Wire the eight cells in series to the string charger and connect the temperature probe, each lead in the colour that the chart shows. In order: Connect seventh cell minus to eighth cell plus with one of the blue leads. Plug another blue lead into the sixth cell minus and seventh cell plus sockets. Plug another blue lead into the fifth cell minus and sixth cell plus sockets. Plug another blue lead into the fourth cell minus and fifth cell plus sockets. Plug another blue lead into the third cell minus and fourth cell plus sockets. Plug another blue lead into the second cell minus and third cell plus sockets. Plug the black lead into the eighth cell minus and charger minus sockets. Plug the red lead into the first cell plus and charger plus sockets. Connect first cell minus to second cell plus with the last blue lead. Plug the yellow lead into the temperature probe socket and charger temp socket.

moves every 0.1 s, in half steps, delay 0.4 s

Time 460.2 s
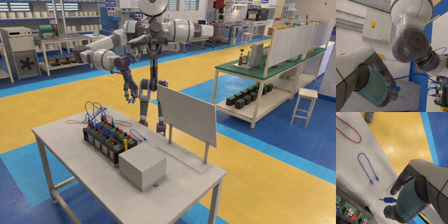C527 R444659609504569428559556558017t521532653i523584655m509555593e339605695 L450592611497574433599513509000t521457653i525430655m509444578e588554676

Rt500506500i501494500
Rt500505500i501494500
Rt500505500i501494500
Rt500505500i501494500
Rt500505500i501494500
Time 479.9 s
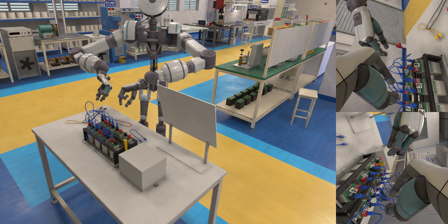C527 R390661615466574442578488438008t522538653i524578655m508554593e311619745 L433665603471573439595516474008t521462653i523422655m508446593e576600669

B449527462
B454525465
B463520472
B475513481
B490505491
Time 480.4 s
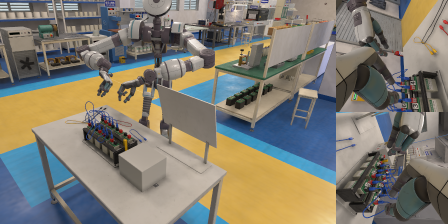C527 R386662636461574446573488432008t522538653i524578655m508555593e319619777 L428665620466574442593516466008t521462653i523422655m508446593e576600676

hold
hold
hold
hold
hold
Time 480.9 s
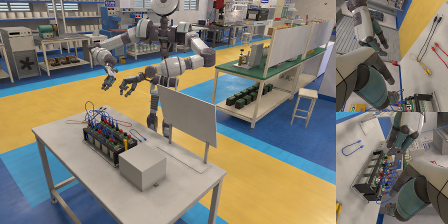C527 R386660665455574449565488425008t522538653i524578655m508555593e330619807 L426664646460573445589516457008t521462653i523422655m508446593e577600683

hold
hold
hold
hold
hold
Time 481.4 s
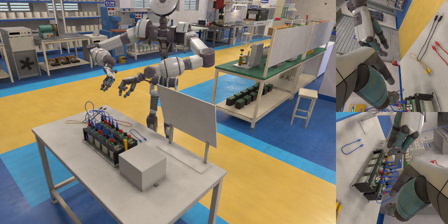C527 R385661663456574450565488425008t522538653i524578655m508555593e330619806 L424664644460573445589516457008t521462653i523422655m508446593e577600682

R502508502e502512500 L502508502e502516500
R501534504504500499500e504540501 L501536504502500498500e505556497
R501562504e504568501 L501564506504500499500e509600493
R500570502e502582500 L502572502504500499500e513622492
R498554498e500580500 L501554496e513616494
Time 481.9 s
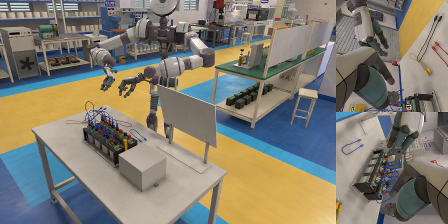C527 R385662663456574450565488425008t522538653i524578655m508555593e330619806 L424665644460574445589516457008t521462653i523422655m508446593e577600683

R500538498e500572498 L499536496498500502500e509602495
R500530500e500566498 L500528500e507592497
R500526500498500502500e500564498 L500524500496500501500e507586497
R498518498498500502500e501562496 L499516496e505584497
R499502494496500501500e501550496 L499502494496500501500e500568500
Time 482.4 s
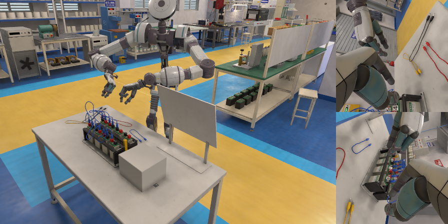C527 R385675664457576452565490425008t522538653i524578655m508555593e331635806 L425678645461576448589516457008t521462653i523422655m508446593e579623681

R499490494e503526496 L499490496e500536502
R500490498
hold
hold
R498506502t500499500i500501500
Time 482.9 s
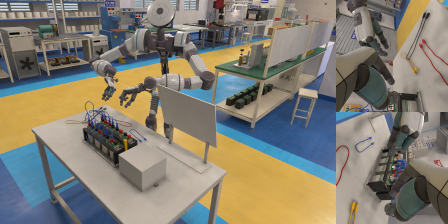C527 R385682664456575450565489425008t522538653i524578655m508555593e331651806 L425685644460574446589516457008t521462653i523422655m508446593e580645681

R495508507504498499500
R489512518509494495500 L500502500
R478522537516488490500
R467532555522484487500
R459536564527482484500
